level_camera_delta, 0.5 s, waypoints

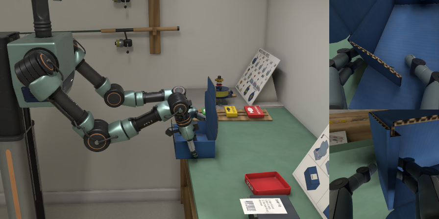R 106 629 1378, 28 92 28, -3 -29 96, 25, tips 0 -22 145, 12 20 146, -12 20 146. L 143 639 1611, 35 50 -79, -94 20 -29, 73, tips 0 45 145, 12 -45 146, -12 -44 147. Base. Camera 664, -1 31 95, 100 2 0

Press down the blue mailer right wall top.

R503482497504500500518t500491500i500509500m500509500 L501507503501500499498t500499501i500500500m500500500 B500500500
